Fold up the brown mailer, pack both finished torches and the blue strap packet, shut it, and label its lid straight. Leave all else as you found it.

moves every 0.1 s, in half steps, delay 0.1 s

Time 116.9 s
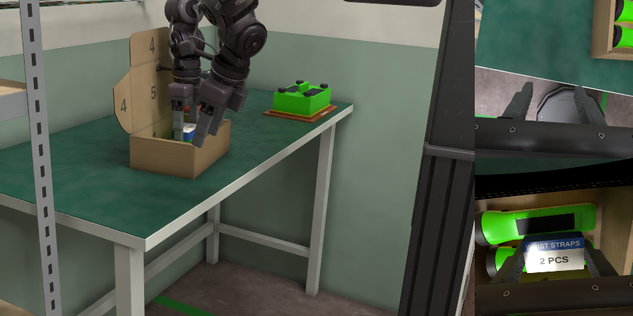C519 R469599571500600500535500594074e522495609 L483577502471594520537492592056e506481416

R504514502
hold
hold
hold
R504500502500500500517 L489492507495512506508
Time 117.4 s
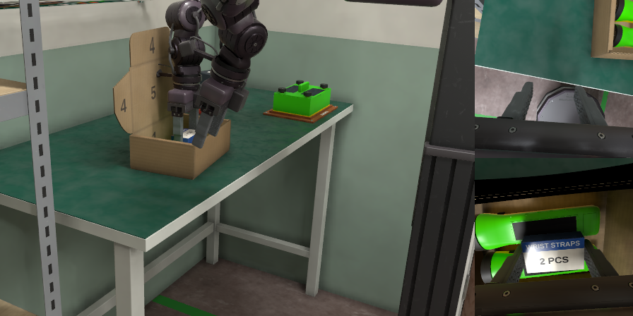C519 R469601571500600500535500594074e523496609 L484577502471594520537492593056e506481416

L474484516489524509500
L462476523483534512500
R504496502 L451470530478544516500
R508478501 L447468531478548518500
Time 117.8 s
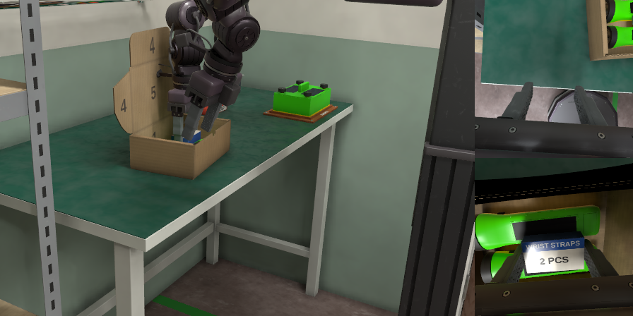C519 R469601571500600499535501594074e523496609 L478574504469593518552501585058e502483420

R512452499 L447468531478548518500
R520428502502500504500 L449468528476546518500
R525418512501500510500 L449468530478546518500
R530444545500496526500e549468597 L449468532478548518500
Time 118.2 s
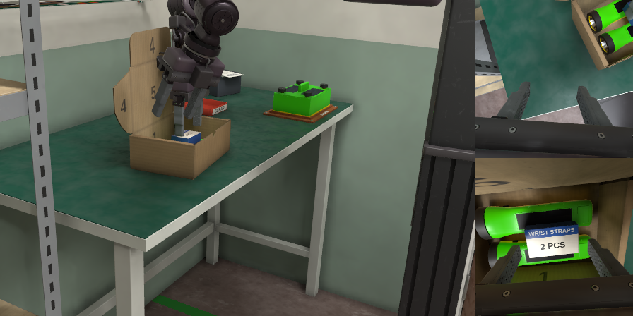C519 R471592571499600500535501594091e524492615 L465568511462591515578523559064e494486427

R531476577498494542500e587478622 L449468534478546518500e469492533
R534492589495494550500e616488621 L448466539478546520500
R536496588495494552500e631490604 L444464543478546520500
R535500581497494550500 L441464549478544516500
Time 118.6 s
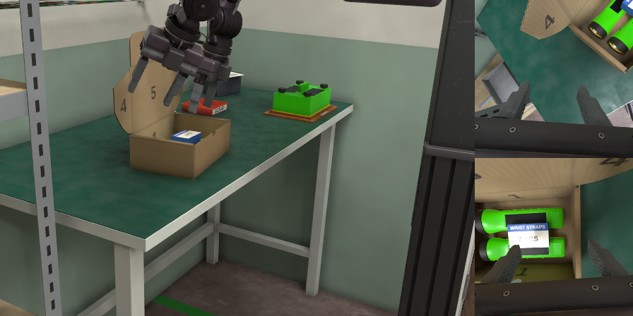C519 R478584585471596498530511595091e542486640 L453561519455588515588542522064e488485434

R529504577498494546500e635506556 L439464555480542516500
R521518558499496534500e596518527 L436466562483538514500
R511532531500498518500 L442468569485534513500
R503526510 L463476579489526509500
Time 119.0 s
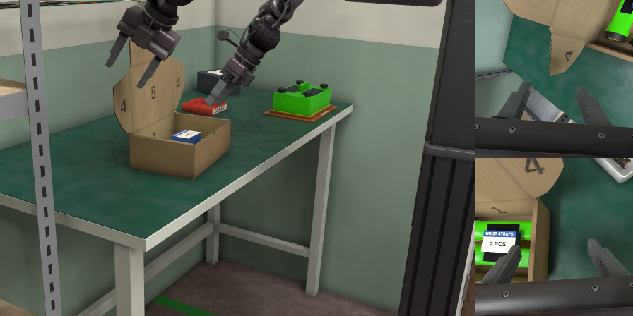C519 R484585602442581495521521596091e569487653 L439553531449584517584553486064e481483445

R500510500500500502500 L488484587493516507500
L514490592
L532494591500502502500e482504593
L533496575
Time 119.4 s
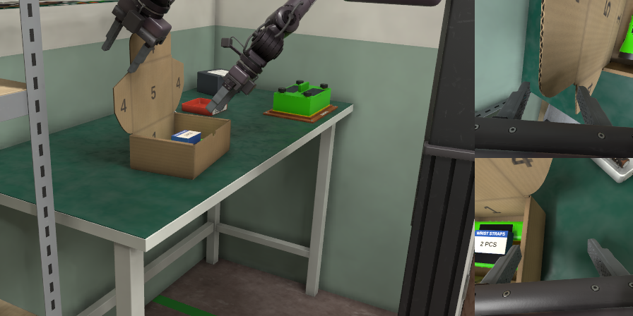C519 R484589603439579495520521596091e570488653 L435549551448583519578556471064e475483463

L525498553
L512498525
L504498504
hold
